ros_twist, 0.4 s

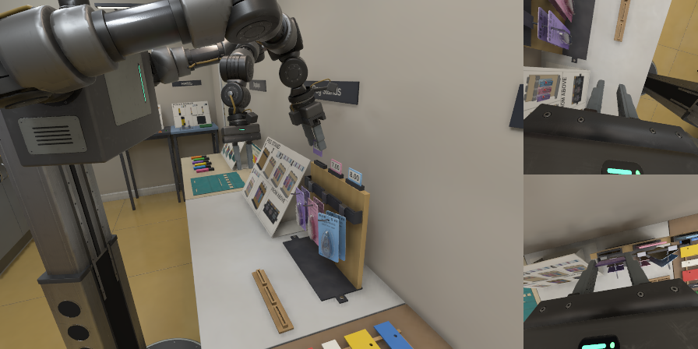R 607 55 348, 32 9 -94, 28 -96 0, 49. L 395 87 282, 6 -25 -97, -96 -28 1, 24. Base. Camera 448 -710 543, 0 94 -34, 100 -2 -5

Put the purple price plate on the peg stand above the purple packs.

right_twist: {linear: {x: 0.010, y: 0.012, z: -0.044}, angular: {x: 0.00, y: 0.00, z: 0.00}}
right_gripper: {position: 0.043}
left_twist: {linear: {x: 0.000, y: 0.000, z: 0.000}, angular: {x: 0.00, y: 0.00, z: 0.00}}
left_gripper: {position: 0.024}
cmd_vel: {linear: {x: 0.000, y: 0.000}, angular: {z: 0.000}}
